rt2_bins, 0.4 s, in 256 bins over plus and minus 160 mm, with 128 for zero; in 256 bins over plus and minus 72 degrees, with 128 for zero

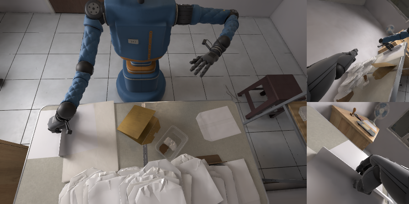R 707 -432 768, 1 3 -100, 9 -100 -3, 16, tips 17 35 121, 25 65 123, 6 69 123, -14 66 121. L 487 281 951, 48 -43 -77, -56 52 -64, 27, tips 57 -103 74, 33 -141 99, 6 -153 101, -22 -144 97. Camera 952 -17 1587, -43 9 -90, 7 100 6

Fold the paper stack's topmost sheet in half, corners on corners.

0 128 128 128 128 128 128 204 128 124 130 128 130 129 128 128 129 128 126 128 128 128 128 128 128 128 183 128 128 128 128 128 128 128 128 128 128 128 128
